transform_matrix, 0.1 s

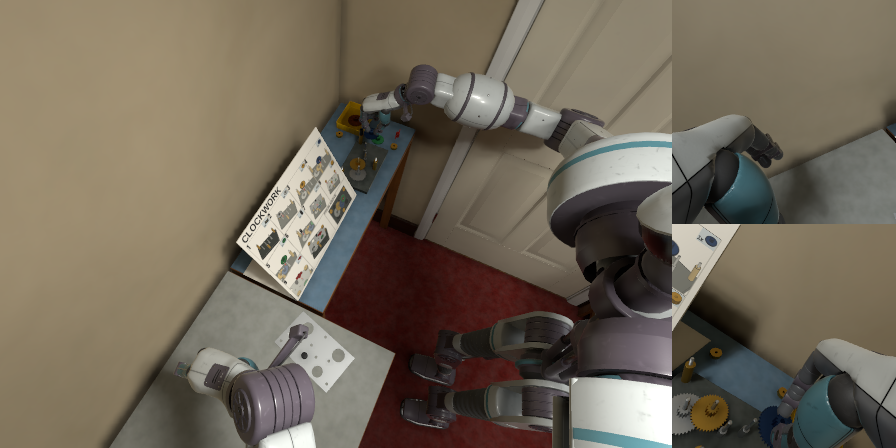R 518 -618 934, 2 -2 -100, 98 -18 2, 1, tips 21 44 153, 24 74 154, 9 56 78. L 595 249 1149, 0 0 -100, -100 0 0, 119, tips 21 14 152, 30 -130 154, 6 -130 154. Base. Camera 403 280 1897, 12 -47 -88, -96 -28 2
right matrix: 0.177 0.984 0.018 0.518 0.984 -0.176 -0.015 -0.618 -0.012 0.020 -1.000 0.934; gripper: 0.001; thumb: 0.021 0.044 0.153; index: 0.024 0.074 0.154; middle: 0.009 0.056 0.078
left matrix: 0.000 -1.000 0.000 0.595 -1.000 0.000 0.000 0.249 0.000 0.000 -1.000 1.149; gripper: 0.119; thumb: 0.021 0.014 0.152; index: 0.030 -0.130 0.154; middle: 0.006 -0.130 0.154
base: 0.000 0.000 0.000

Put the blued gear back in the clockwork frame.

right matrix: 0.047 0.999 0.017 0.521 0.999 -0.047 0.005 -0.581 0.006 0.017 -1.000 0.925; gripper: 0.000; thumb: 0.023 0.053 0.150; index: 0.025 0.065 0.152
left thumb: 0.021 0.013 0.152
